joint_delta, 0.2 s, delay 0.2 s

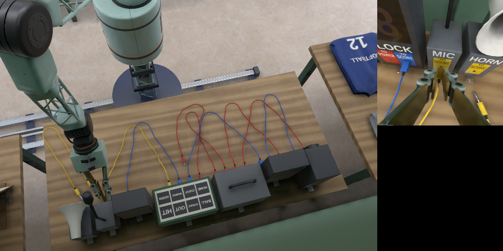R joints 118 62 118 -28 -40 0, -268 -773 62, 0 -63 -77, -100 0 0, 12. Torso joints 286. Base. Camera -6 -1044 1302, 12 37 -92, 97 -25 2

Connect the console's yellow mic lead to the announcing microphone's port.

R494505483501500506488 B500500500
